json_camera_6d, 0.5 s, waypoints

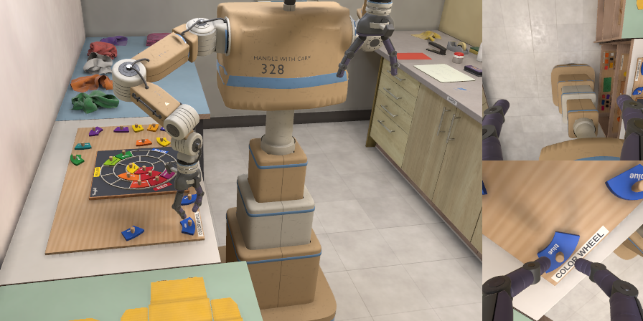R -156 152 1420, -3 87 50, 65 -37 67, 28, tips 0 -23 146, 0 22 146. L 327 -231 1223, -3 87 49, -98 7 -18, 126, tips 0 75 146, 0 -74 147. Base. Camera 897, 3 -87 -49
{"right": {"position": [-0.156, 0.152, 1.420], "rotation": [-0.762, -0.342, 0.551, 0.648, -0.366, 0.668], "gripper": 0.028, "thumb": [0.000, -0.023, 0.146], "index": [0.000, 0.022, 0.146]}, "left": {"position": [0.327, -0.231, 1.223], "rotation": [0.186, 0.488, -0.853, -0.982, 0.066, -0.177], "gripper": 0.126, "thumb": [0.000, 0.075, 0.146], "index": [0.000, -0.074, 0.147]}, "base": [0.000, 0.000, 0.000]}

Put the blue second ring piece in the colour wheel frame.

{"right": {"position": [-0.153, 0.162, 1.420], "rotation": [-0.752, -0.342, 0.564, 0.659, -0.355, 0.663], "gripper": 0.028, "thumb": [0.000, -0.023, 0.146], "index": [0.000, 0.022, 0.146]}, "left": {"position": [0.327, -0.231, 1.223], "rotation": [0.186, 0.488, -0.853, -0.982, 0.066, -0.177], "gripper": 0.126, "thumb": [0.000, 0.075, 0.146], "index": [0.000, -0.074, 0.147]}, "base": [0.000, 0.000, 0.000]}
